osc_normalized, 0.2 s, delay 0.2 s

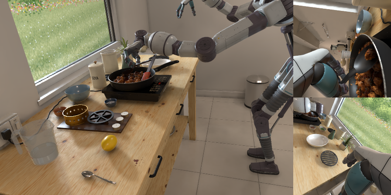R 681 -366 1214, 0 -1 -100, 82 57 -1, 119, tips 21 -14 152, 30 130 154, 6 130 155. L 856 513 1052, -49 65 -58, -63 -72 -27, 13, tips 22 -39 153, 30 -72 155, 6 -72 154. Base. Camera 331 1749 1461, 32 -84 -43, -95 -31 -10

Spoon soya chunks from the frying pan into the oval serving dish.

[0.000, 0.000, 0.000, 0.000, 0.000, 0.000, -1.00, 0.000, 0.000, 0.000, 0.000, 0.000, 0.000, 0.000, 0.000, 0.000, -0.018, 0.016, -0.038, -0.122, -0.070, 0.050, 1.00, 0.000, 0.000, 0.000, 0.000, 0.000, 0.000, 0.000, 0.000, 0.000, 0.000, 0.000, 0.000]
